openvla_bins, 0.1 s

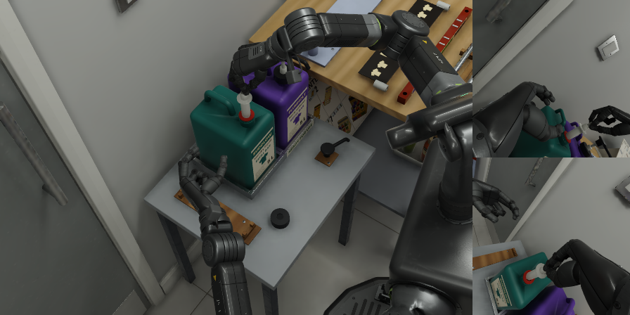R 25 -161 1346, -4 47 88, -100 -5 -2, 0, tips 13 45 122, 23 48 125, 6 53 124, -10 43 56, -22 42 51. L -61 -1 1295, 33 -80 50, 94 23 -25, 50, tips 15 -14 124, 24 -79 126, 6 -80 126, -10 -40 66, -21 -39 60. Base. Camera 1397, -8 -55 -83

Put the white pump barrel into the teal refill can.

128 129 129 128 128 128 0 128 128 128 128 128 128 128 128 128 128 128 128 128 128 128 128 128 128 128 128 128 134 128 128 128 128 128 128 128 128 128 128 128 128 128 128 128 128 128 128
